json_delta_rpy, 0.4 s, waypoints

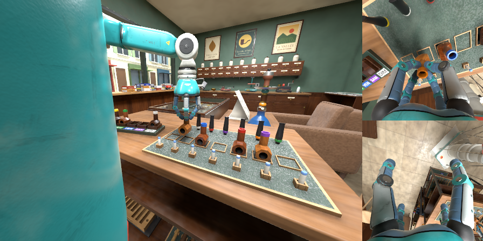R 341 -299 1128, 0 1 -100, 0 100 1, 126, tips 0 -73 123, 72 0 123, 0 72 123, -72 0 123. L 363 425 956, 0 0 -100, 80 -60 0, 14, tips 0 13 123, 13 0 123, 0 -14 122, -14 0 123. Base. Head 58 16. Camera 126 79 1065, 50 82 -28, 85 -53 0

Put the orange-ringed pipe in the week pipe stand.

{"right": {"position": {"x": -0.6, "y": 0.2, "z": 0.3}}, "left": {"position": {"x": -77.3, "y": 117.5, "z": 62.1}, "rotation": {"roll": 0.0, "pitch": -0.1, "yaw": 3.9}, "grip": 0.00, "thumb": {"thumb_x": 0.0, "thumb_y": -6.5, "thumb_z": -3.4}, "index": {"index_x": -10.2, "index_y": 0.0, "index_z": -5.3}, "middle": {"middle_x": 0.0, "middle_y": 8.9, "middle_z": -4.5}, "ring": {"ring_x": 10.0, "ring_y": 0.0, "ring_z": -5.0}}}
